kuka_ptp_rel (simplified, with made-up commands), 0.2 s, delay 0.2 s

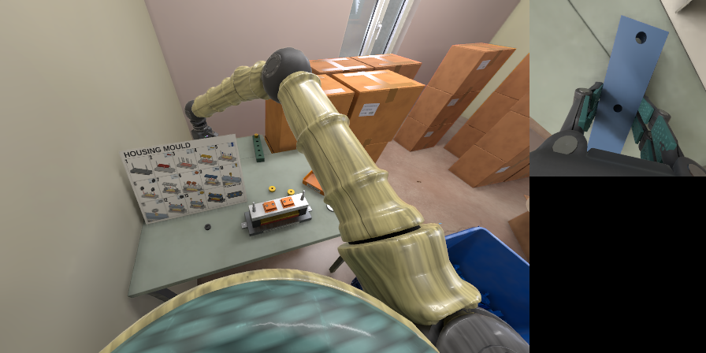R joints 112 -3 40 63 138 61 4, 897 103 45, -1 -1 -100, -63 78 0, 56. Torso joints 573. Base. Head -13 46. Camera 130 -18 623, 68 -16 -72, -23 -97 0

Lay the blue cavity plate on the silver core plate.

PTP_REL {A1 3.60, A2 2.30, A3 0.81, A4 3.29, A5 0.34, A6 1.31, A7 -3.45}
GRIP(46.7)
